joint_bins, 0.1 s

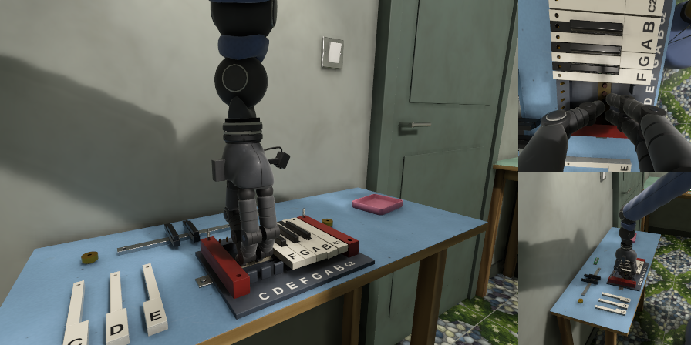R joints 114 5 123 120 48 5 51, 494 -630 838, -1 0 -100, -16 99 0, 1, tips 0 -11 176, 15 11 178, -15 12 178. Torso joints 666. Base. Camera 608 -241 1047, -33 -92 -20, -94 34 -1

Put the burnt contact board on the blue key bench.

131 127 125 129 129 131 127 0 128 128 128 128 128 128 128 128 128 128 128 128 128
